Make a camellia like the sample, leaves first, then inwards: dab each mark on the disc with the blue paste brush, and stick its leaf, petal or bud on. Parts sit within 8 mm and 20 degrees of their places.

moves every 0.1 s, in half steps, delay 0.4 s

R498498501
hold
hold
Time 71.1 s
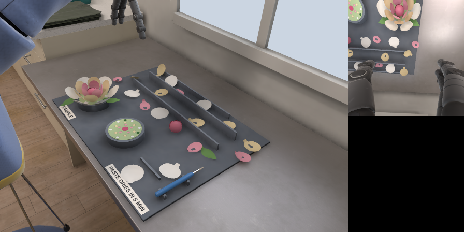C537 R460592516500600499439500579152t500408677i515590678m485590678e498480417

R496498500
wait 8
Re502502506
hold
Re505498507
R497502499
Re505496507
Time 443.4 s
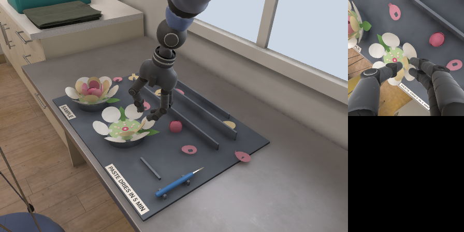C537 R482626431474596508590527466017t500479677i515519678m485518679e517487333

R476508609494518491500
R474510610494516491500t500496500i500504500m500504500
R476510609496516491500i500504500
R476512609496518491500t500496500i500504500m500504499
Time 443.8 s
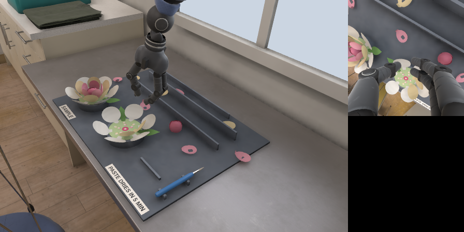C537 R477627453479598506586521454024t500476677i515523678m485522679e521495355

R476516609496518491500t500497500i500503500
R476516609496516491500t500496500i500504500m500504500
R476516609496516491500t500497500m500504500
R475518608496518491500t500496500i500504500m500505500e469522621
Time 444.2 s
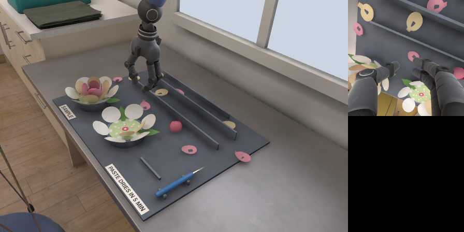C537 R473629474485599504582515444032t500472677i515526678m485526679e522503381

R476518605498518490500t500497500i500503500
R478518595498516490500t500497500i500504500m500504500
R481518579499512492500t500497500m500503500
R486518560500508494500
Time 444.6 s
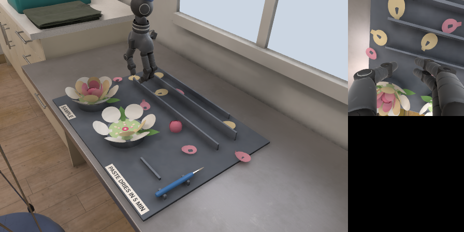C537 R468634500492600501574507433041t500467677i515531678m485531678e517510408

R490514539500506496500
R493510520
hold
hold
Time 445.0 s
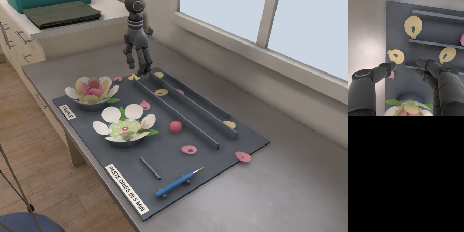C537 R465638519497600500566502425048t500464677i515535678m485535678e509514430

R497498499
hold
hold
hold
